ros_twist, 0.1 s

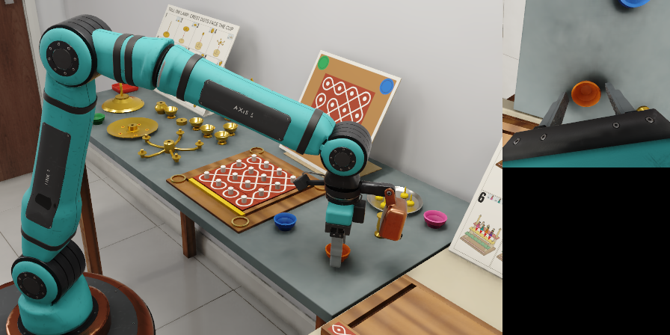R 542 -523 24, 0 0 -100, 71 71 0, 69. Camera -83 -1249 703, 45 76 -46, 86 -51 0

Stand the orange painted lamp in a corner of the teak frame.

twist: {linear: {x: 0.004, y: 0.006, z: 0.002}, angular: {x: 0.00, y: 0.00, z: 0.00}}
gripper: {position: 0.044}
